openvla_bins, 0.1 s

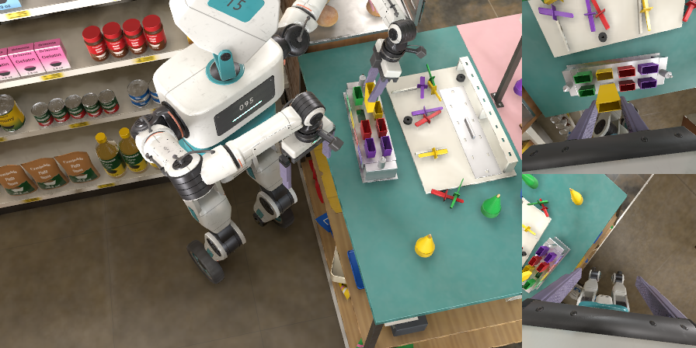R 120 -16 1579, 6 50 86, -76 58 -29, 128. L 343 -260 1897, -19 52 83, 12 85 -51, 51. Base. Camera 1728, -6 -50 -86

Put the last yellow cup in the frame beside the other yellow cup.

128 128 128 128 128 128 255 125 132 136 128 128 129 93 128 128 128
